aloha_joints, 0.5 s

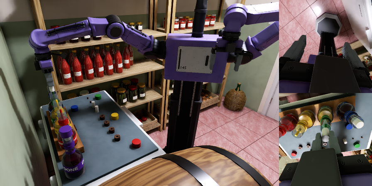R joints 133 32 -53 50 50 -94 16, 423 -707 1140, 0 0 -100, -75 -66 0, 20. L joints 155 39 65 122 -7 -103 101, 321 103 1239, 0 0 -100, 0 -100 0, 94. Torso joints 823. Base. Camera 1154 -123 1522, -87 -16 -47, -18 98 0
[2.709, 0.685, 1.130, 2.131, -0.118, -1.793, 1.762, 1.00, 2.326, 0.560, -0.924, 0.879, 0.873, -1.648, 0.272, 0.21, 0.823, 0.000, 0.000, 0.000]

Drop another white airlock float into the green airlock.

[2.709, 0.686, 1.130, 2.131, -0.118, -1.793, 1.762, 1.00, 2.274, 0.568, -0.898, 0.939, 0.854, -1.528, 0.202, 0.17, 0.823, 0.000, 0.000, 0.000]
